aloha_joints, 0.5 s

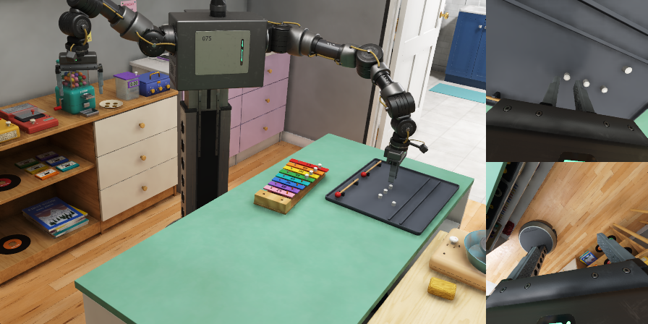R joints -1 128 1 117 -70 33 124, 350 -528 1147, 0 0 -100, 0 -100 0, 110. L joints 88 44 -123 53 -61 19 -33, 579 543 832, 0 0 -100, 67 -74 0, 28. Torso joints 751. Base. Camera 1994 -529 1688, -85 29 -44, 30 95 5
[1.543, 0.767, -2.149, 0.922, -1.063, 0.329, -0.584, 0.25, -0.023, 2.239, 0.020, 2.045, -1.218, 0.580, 2.166, 1.00, 0.751, 0.000, 0.000, 0.000]

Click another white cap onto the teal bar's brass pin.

[1.472, 0.738, -2.146, 0.860, -1.011, 0.340, -0.589, 0.25, -0.022, 2.239, 0.019, 2.045, -1.218, 0.580, 2.165, 1.00, 0.751, 0.000, 0.000, 0.000]
